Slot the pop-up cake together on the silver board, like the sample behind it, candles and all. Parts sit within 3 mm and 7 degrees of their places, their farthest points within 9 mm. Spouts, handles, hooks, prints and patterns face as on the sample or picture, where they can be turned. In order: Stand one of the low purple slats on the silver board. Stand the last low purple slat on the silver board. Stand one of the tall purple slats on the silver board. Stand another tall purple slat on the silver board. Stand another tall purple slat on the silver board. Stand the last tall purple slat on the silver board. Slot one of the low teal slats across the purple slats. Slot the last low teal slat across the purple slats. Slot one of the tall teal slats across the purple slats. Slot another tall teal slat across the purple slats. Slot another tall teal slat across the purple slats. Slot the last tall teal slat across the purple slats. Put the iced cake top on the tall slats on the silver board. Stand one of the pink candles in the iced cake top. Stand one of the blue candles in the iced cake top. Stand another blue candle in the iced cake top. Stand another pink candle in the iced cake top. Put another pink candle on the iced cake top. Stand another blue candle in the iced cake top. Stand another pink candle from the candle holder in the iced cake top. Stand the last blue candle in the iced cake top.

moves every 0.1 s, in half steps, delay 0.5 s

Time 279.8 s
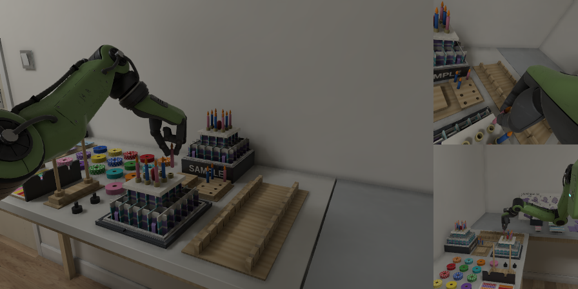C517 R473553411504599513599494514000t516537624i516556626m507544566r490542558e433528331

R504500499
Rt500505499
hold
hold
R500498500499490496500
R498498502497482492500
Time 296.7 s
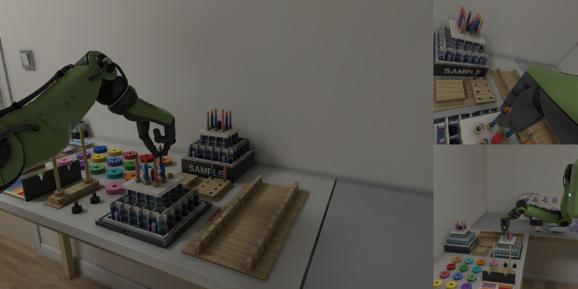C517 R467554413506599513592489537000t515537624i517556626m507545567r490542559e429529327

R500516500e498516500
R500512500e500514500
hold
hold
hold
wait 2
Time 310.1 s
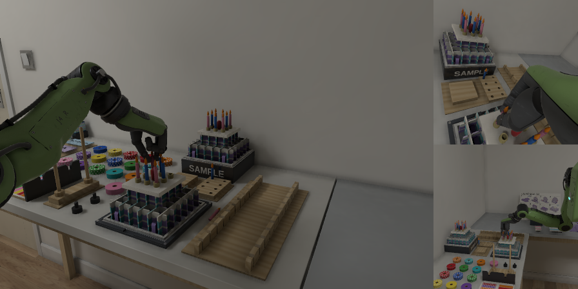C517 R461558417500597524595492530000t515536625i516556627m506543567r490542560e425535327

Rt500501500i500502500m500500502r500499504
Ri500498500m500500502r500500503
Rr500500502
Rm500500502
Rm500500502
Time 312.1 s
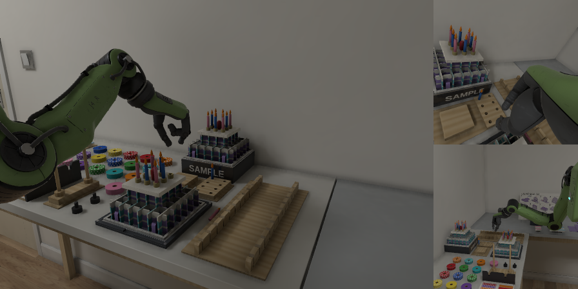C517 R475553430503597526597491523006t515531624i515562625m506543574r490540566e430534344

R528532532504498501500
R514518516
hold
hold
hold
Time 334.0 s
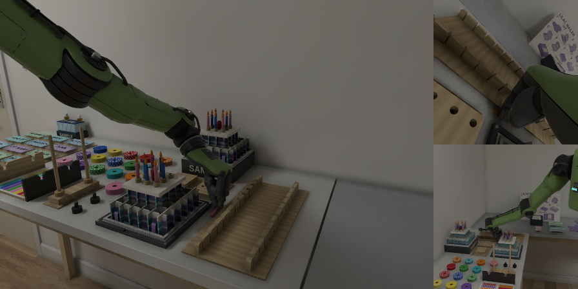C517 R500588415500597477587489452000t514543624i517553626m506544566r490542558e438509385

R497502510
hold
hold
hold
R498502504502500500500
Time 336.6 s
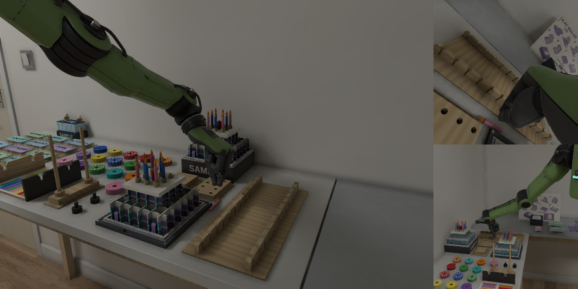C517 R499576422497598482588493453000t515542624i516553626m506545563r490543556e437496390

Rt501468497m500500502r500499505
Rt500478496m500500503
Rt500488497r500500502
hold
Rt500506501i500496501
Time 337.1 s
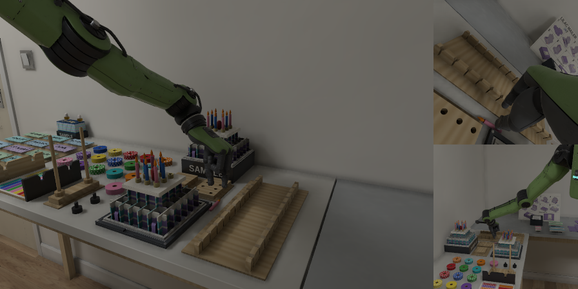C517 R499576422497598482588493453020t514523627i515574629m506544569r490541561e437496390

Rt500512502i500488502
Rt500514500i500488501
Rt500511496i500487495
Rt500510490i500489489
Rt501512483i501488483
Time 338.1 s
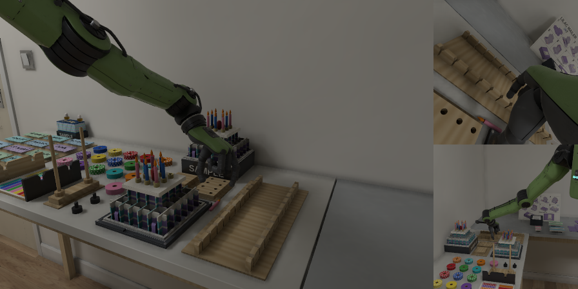C517 R499576422498598482588493453042t515507620i515585620m506544574r490540566e437496390

Ri501495500
Ri500499500
Rt500497499i501494498m500500499r500500499
Rt500498500i500499500m499500500r499500500
Rt500501499i500497499r500500499
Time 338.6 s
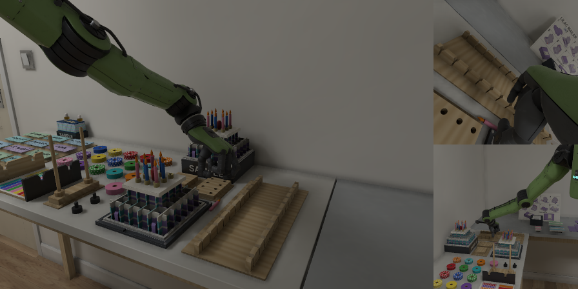C517 R499576422498598482588493453015t517525606i517567608m506544574r490540566e437496390

Rt501509497i501492497m500500498r500500498
Rt500501500i500499500m501500500r501500500
Rt500500501i499503501m500500501r500500501
Ri499505502
hold
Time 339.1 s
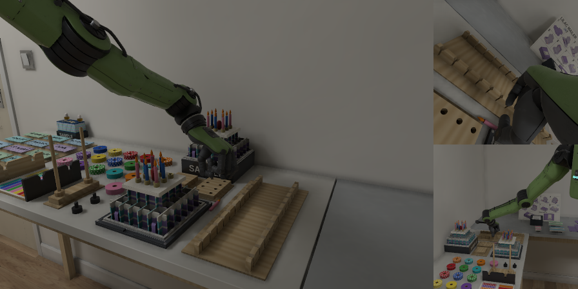C517 R499576422498598482588493453009t517528606i518561607m506544574r490540566e437496390

hold
R500516498504496501500
R501534494508494503500
R499546490510494503500
R499546492510494503500
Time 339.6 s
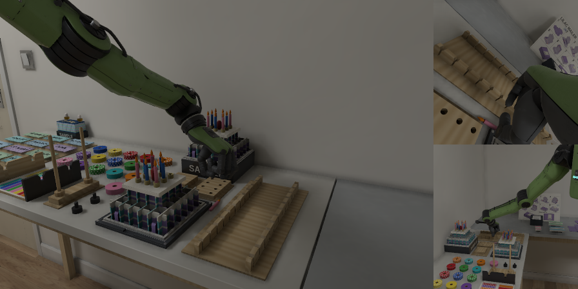C517 R499576422498598482588493453005t517532606i518561608m506543574r490540566e437496390

R497540492510494503500
R497530496508494501500
R496514498
R498504498
hold
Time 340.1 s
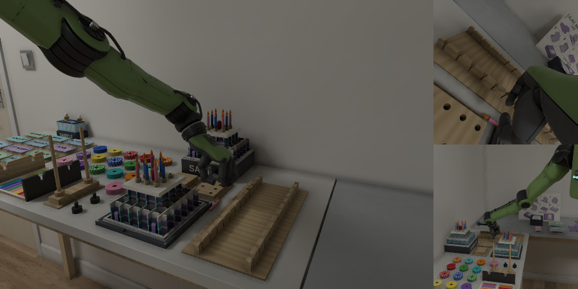C517 R499582421497599485589496455006t517532606i518562608m506543574r490540566e436496392

R500500500
hold
R500500500
R500502500
R500504500
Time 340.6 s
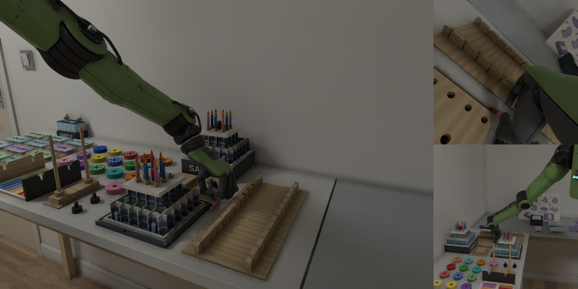C517 R499589420496599490591500458006t517532606i518562608m506543574r490540566e434497392

R500506500
R500508500
R500508500
R500510500
R500508500
R500508500
R500506500
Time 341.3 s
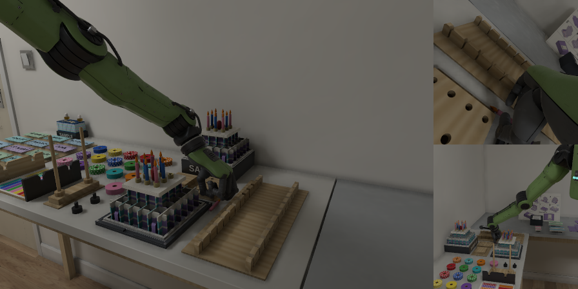C517 R499589420496599490591500458006t517532606i518562608m506543574r490540566e434498393

R498506500
hold
hold
hold
R500502500
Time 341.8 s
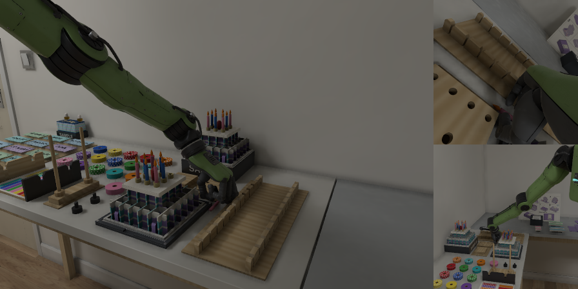C517 R499592420496599490591500458006t517532606i518562608m506543574r490540566e434500393

R500504500
R502504500
hold
hold
hold
Ri500501500
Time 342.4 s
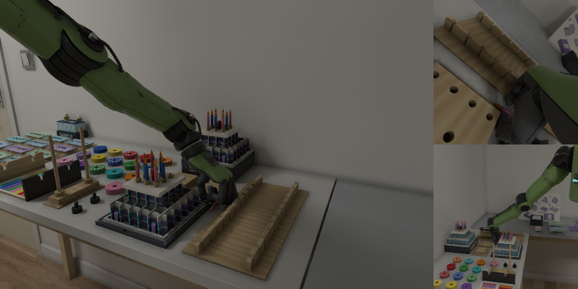C517 R499593420496599491591500458006t517532606i518562608m506543574r490540566e434501393

R500504500
R500506500i500502501
R500506500500500502500
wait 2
Rt500501500
Rt500505500i500496501
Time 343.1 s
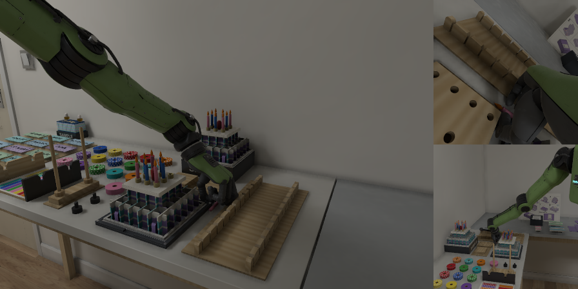C517 R499593420496599491591499458006t517532606i518562607m506543574r490540566e434502392

hold
Ri500495500
R498506502i501495500
Rt500501500i501495500
Rt500496500
Rt500496500i500495500
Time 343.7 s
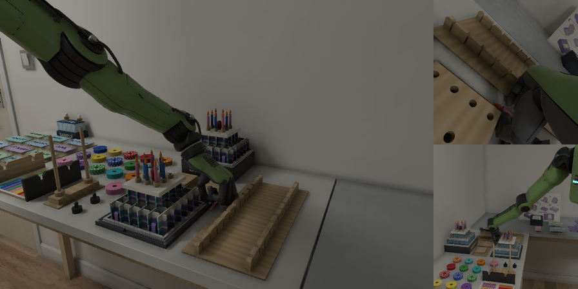C517 R499593420496599491591499458004t518533606i518561608m506543574r490540566e434501393

Rt500499500i500499499
Rt500503499i500497498m500500499r500500499
Rt501505498m500500497r500500497
Ri501497498
Rt500503499m500500497r500500497
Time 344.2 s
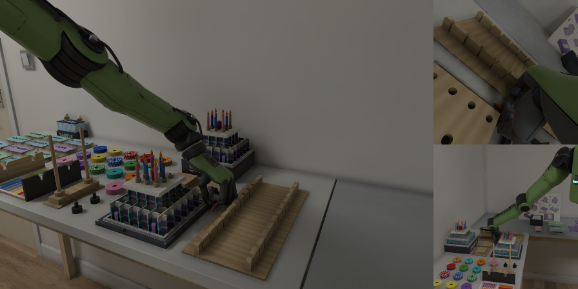C517 R499593419496599491591500458000t518536606i519556608m506543574r490540566e435501393

Rm500500497r500500497
Rm500500497
Ri500497499m500500497r500500497
Rm500500497
hold
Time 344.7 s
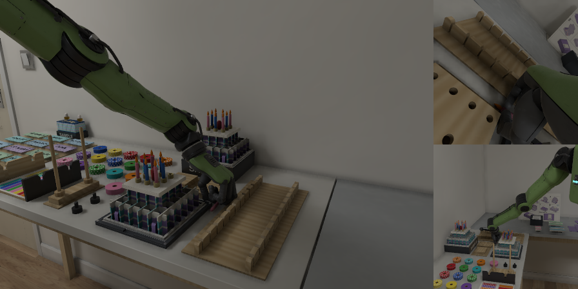C517 R499593420496599491591500458000t518536606i519555607m506543572r490540563e435501393

R496500501m500501498r500501499
R496486501e498484502
R498470500e498466502
R500460500i501496499m500500499r500501499e500458502
R498470498e500468500
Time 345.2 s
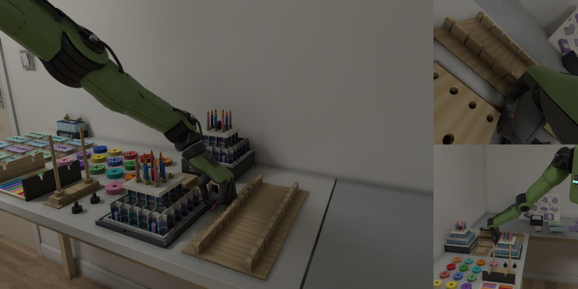C517 R499593420496599491591500458000t517536606i519555607m506544567r490540559e435501393

R498486498e500484500
Rt501504498
hold
hold
hold
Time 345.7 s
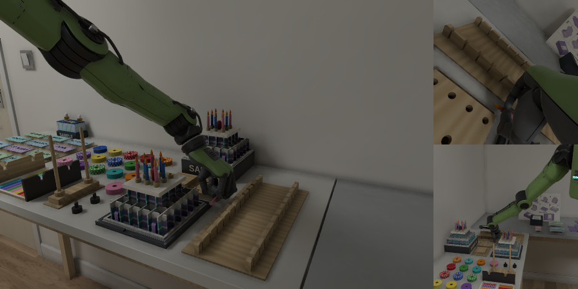C517 R499588420496599490591500458000t517536606i519555608m506544565r490542558e434496393

R510494515509494493500
R522490531520486488500
R527486538524482485500
R525484538526480485500
R522484533528478487500
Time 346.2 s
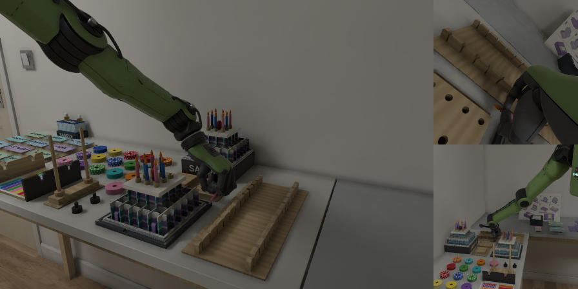C517 R499586420495599490591500458000t518536606i519555608m506544564r490542557e434494393

R519484529528476487500
R516484520528476489500
R512484516527476491500
R507484509527474493500
R504482502527472495500
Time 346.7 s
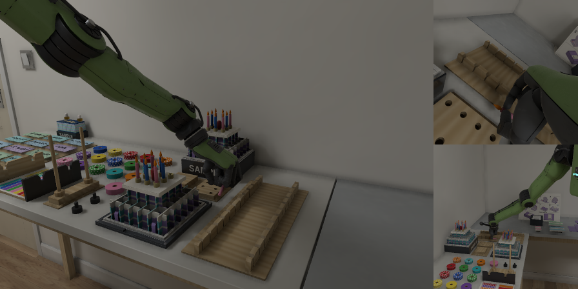C517 R504584427505600506595497469000t518536606i519555608m506544564r490542557e436496385

R499482494525472497500
R497480490524470501500
R494480483522470503500
R493478479522470505500
R487476474519470508500
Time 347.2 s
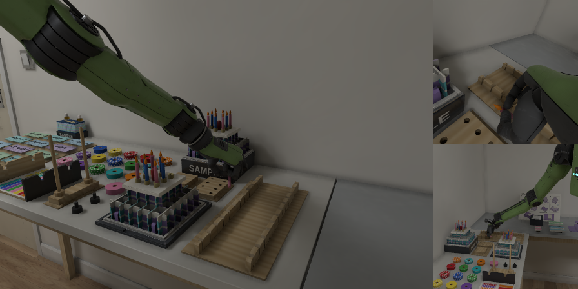C517 R508579434509595531599494489000t518536606i519555608m506544564r490542557e440496372

R485472472519468510500
R484470470517468512500
R482466465514468514500
R480462467514468516500
R478458467512470518500
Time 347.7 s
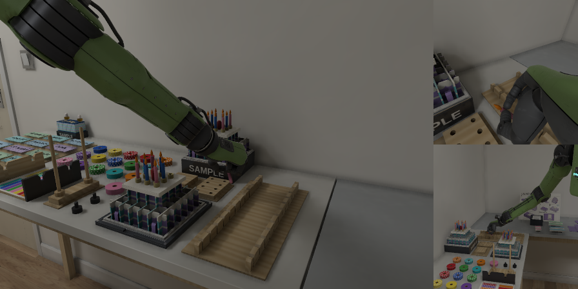C517 R507574431497586551599495515000t518536606i519555608m506544564r490542557e446491358

R476454469512470520500
R476450471510470519500
R475446473509470521500
R473442476509470521500
R473438478509470521500
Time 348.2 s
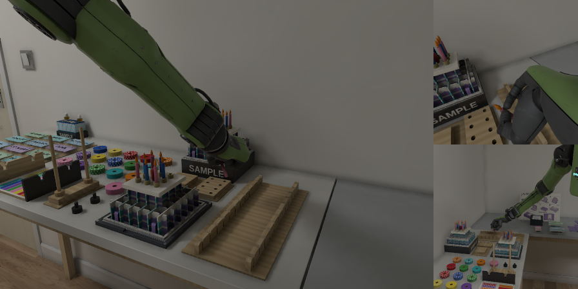C517 R502565424472576558591502542000t518536606i519555608m506544564r490542557e452482349

R472436482509470521500i500496497
R470432486507470523500
R469430488507470523500
R469428490507470521500
R469426494509470521500
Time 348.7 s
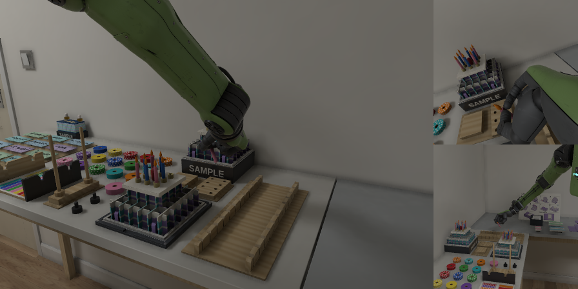C517 R495552416444564553575512565000t518536606i519555608m506544564r490542557e457472347

R470424498509470521500
R470422500509470521500
R468422500509470521500
R469422502512470520500
R469420502512468518500
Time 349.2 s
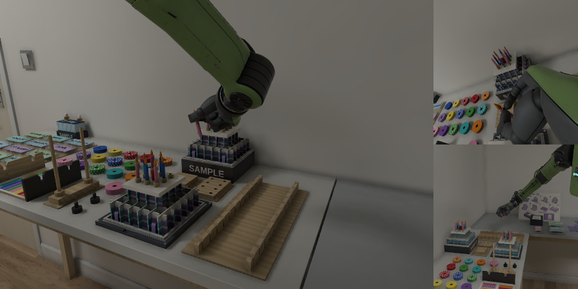C517 R487534412421547539552520583000t518536606i519555608m506544564r490542557e461465349

R471420504512468518500
R471422504512470518500
R473426503514472516500
R477436503512474514500
R482450502509478511500
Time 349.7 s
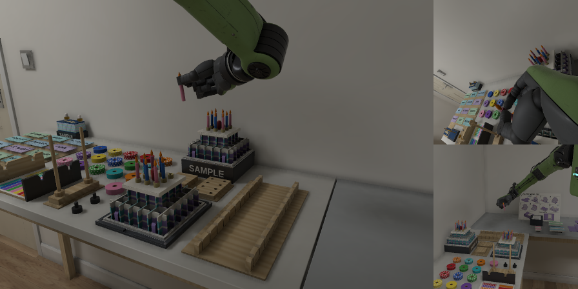C517 R479514411406529518524519595000t518536606i519555608m506544564r490542557e464459354

R490472501505488507500
R496488499
hold
hold
R498502500
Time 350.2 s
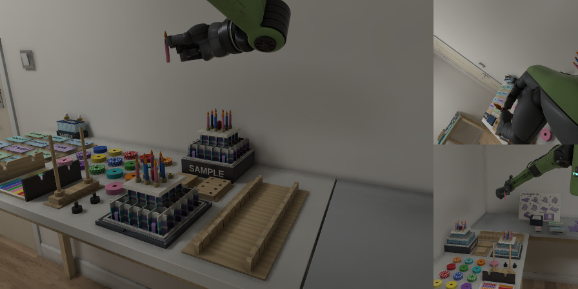C517 R472494411401515495496510599000t518536606i519555608m506544564r490542557e465454360

R498508500e500508500
R500518500e500518500
R500528500e500528500
R500536500e500536500
R500544500e500540500
R500552500e500548498
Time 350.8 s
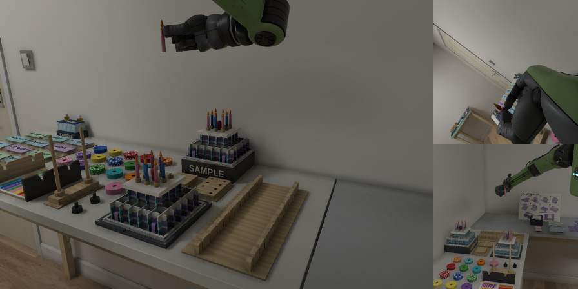C517 R471490411401512490490507599000t518536606i519555608m506544564r490542557e465453361

R500556502e500550498
R500554502e500548498
R502548500e500546500
R502548500e500546500
R502546502e500546500
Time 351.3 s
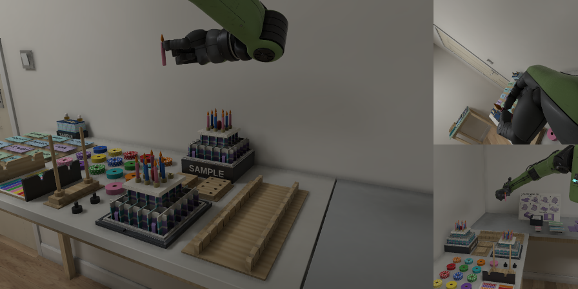C517 R471498411401512490491507599000t518536606i519555608m506544564r490542557e465461361

R502546502e500546500
R502546500e500546500
R502548500e500546500
R500548500e500546500
R500548502e500546500
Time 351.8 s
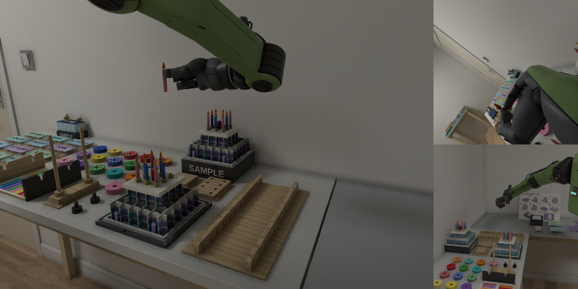C517 R470512411401512491491508599000t518536606i519555608m506544564r490542557e465474360

R502550502e500546498
R502550500e500546500
R502548500e500546500
R502548500e500546500
R502548502e500546500
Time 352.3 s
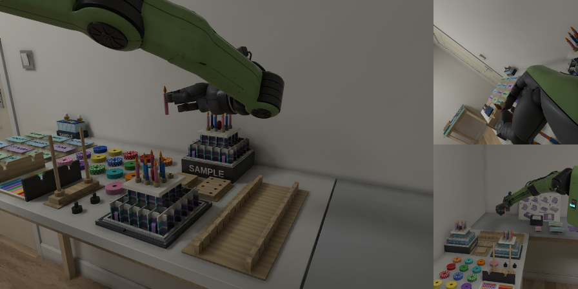C517 R470524411401512490491508599000t518536606i519555608m506544564r490542557e465486360

R500548500e500546500
R500548500e500546500
R502548500e500546500
R502548502e500546500
R502544502e500544500
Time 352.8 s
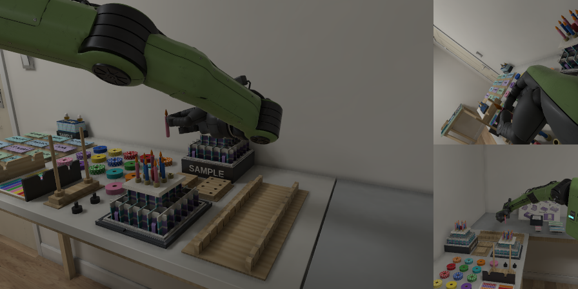C517 R470537411401512491492508599000t518536606i519555608m506544564r490542557e465499360

R500536502e502542502
R500528500e502532502
R500516500e500520502
hold
R498502500
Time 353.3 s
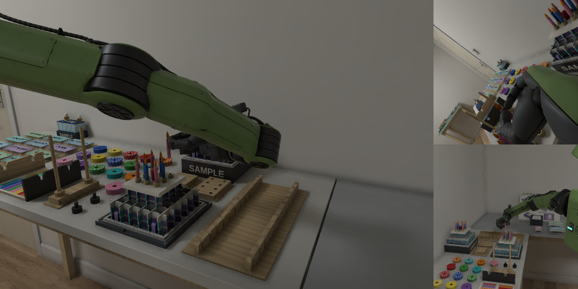C517 R470549411401512491491508599000t518536606i519555608m506544564r490542557e465511360

hold
hold
hold
R500500502
R502500502500500498500
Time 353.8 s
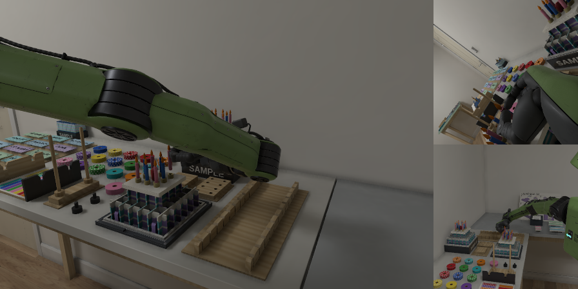C517 R471555411401512490491507599000t518536606i519555608m506544564r490542557e465518361

hold
R500500502
hold
hold
hold
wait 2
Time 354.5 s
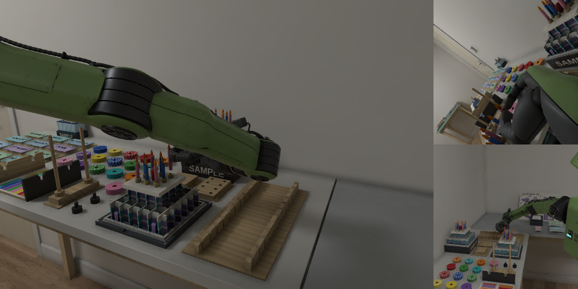C517 R471555411401513490491507599000t518536606i519555608m506544564r490542557e465518361

R498500502502500502500
hold
hold
R498500500
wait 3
R500502500
R500504500
R500506500
R500506500
R500506500
R500508500e500508500
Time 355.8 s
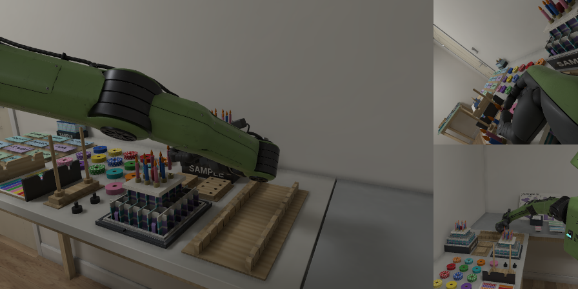C517 R470555412401512490491507599000t518536606i519555608m506544564r490542557e465518361

R500508500e500508500
R500506500
hold
hold
hold
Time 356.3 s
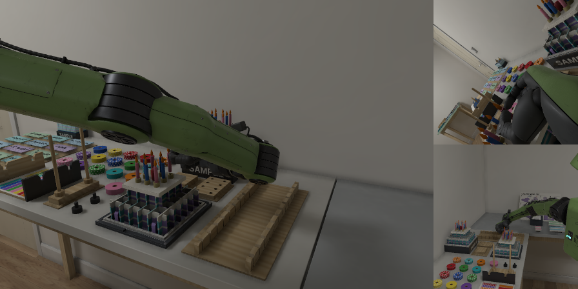C517 R470557411401512490491507599000t518536606i519555608m506544564r490542557e465520361

R498502500
hold
R500504500
hold
Ri501498499
Ri500499500
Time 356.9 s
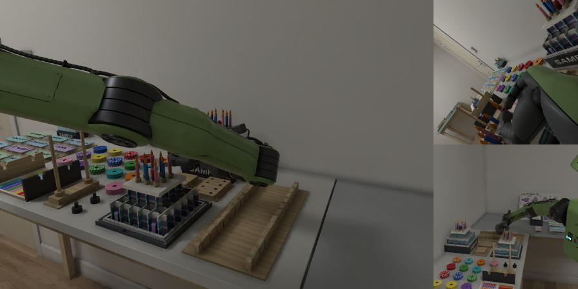C517 R470558411401512490491507599000t518536606i519555608m506544564r490542557e465521361

Rt499502502i500499502m500499510r500498509
Rt499503502
hold
Rt500501499i500498499
Rt501504497i501495497m500501498r500500498
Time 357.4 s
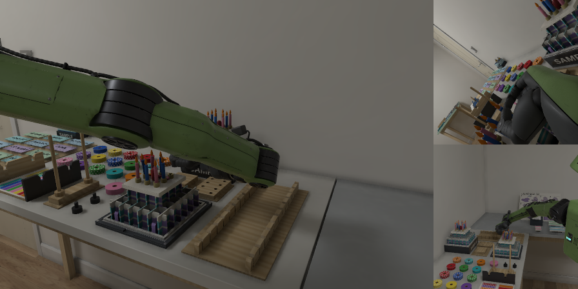C517 R471559411401512490491507599000t518539605i520552606m506544564r490542557e465522361

Rt501502498i501496498m500500497r500500497
R500492500m500500497r500500497e500492500
R500476500m500500497r500500497e500478500
R498460500r500501498e500462500
R498448500t500503499m500500498r500501498e500452502
R498442500t500502499i500498499e500450502
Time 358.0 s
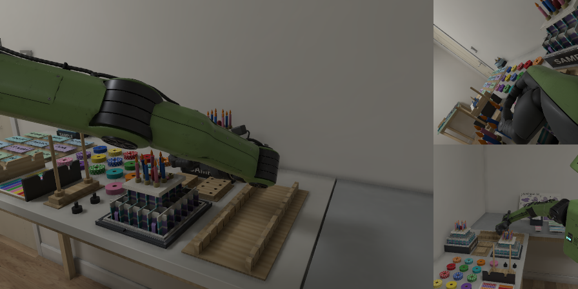C517 R471559411401512490491507599000t517540606i519552608m506543573r490540566e465522361

R498442500e502450502
R498450500e500452500
R496452498e500454500
R496454498i500499499e500454500
R496456498e500456498
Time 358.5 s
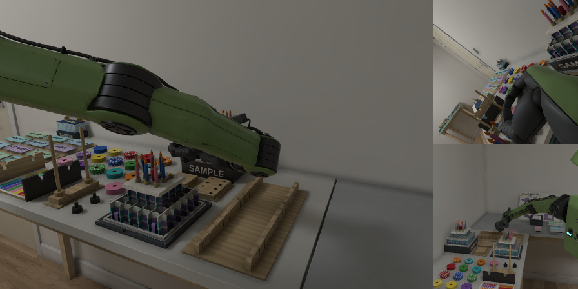C517 R471551412401512490491506599000t518540606i520551608m506544569r490541561e465515361

R496466499e499460496
R498482500
hold
hold
hold
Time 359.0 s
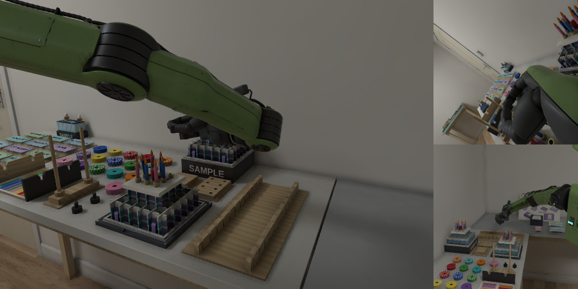C517 R471538412401512489490506599000t518540606i520551608m506543568r490541560e466502361

hold
hold
B500500494
B500500481
R500500498 B500500464
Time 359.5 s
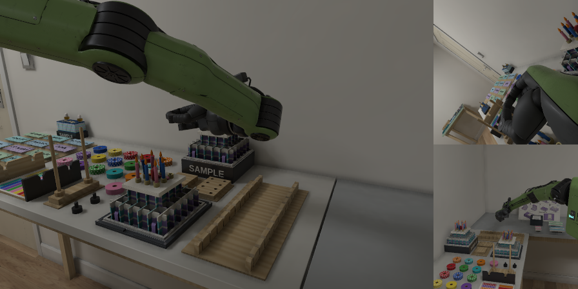C517 R470534411401512490491507599000t518540606i519551608m506543568r490541560e465497361

B500500449
R501500494 B500500437
R501500496 B500500430
B500500426
B500500427
Rt500501499 B500500431
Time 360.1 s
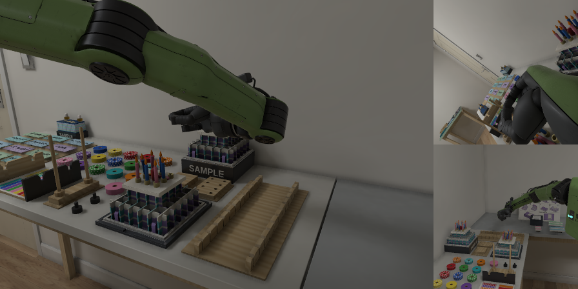C517 R474534405401512495496507600000t518540606i519552608m506543568r490541560e466497355

B500500440
B500500451
Rt500502499 B500500466
R499498504 B500500482
hold
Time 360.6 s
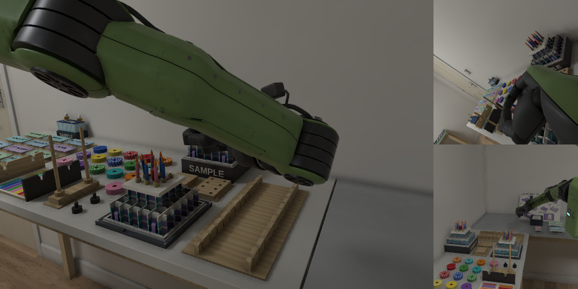C517 R485534370403512520520507598000t518540606i519552608m506543568r490541560e465497323

R499500506
hold
hold
hold
hold
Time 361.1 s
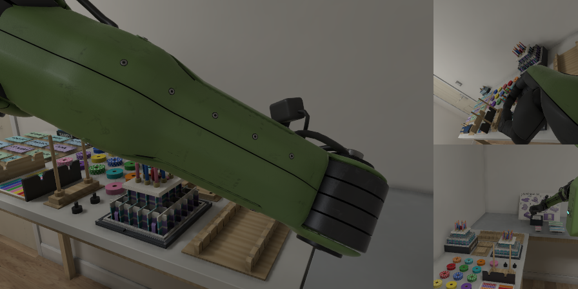C517 R487534347407512535536506593000t517540606i519551608m506543568r490541560e460497304

Rt501497504i499505507
Rt499483515i496523517m500500502r500500501
Rt498464518i495544516r500499503
Rt497456511i498545506m500500505r500499505
Rt499470503m500500505
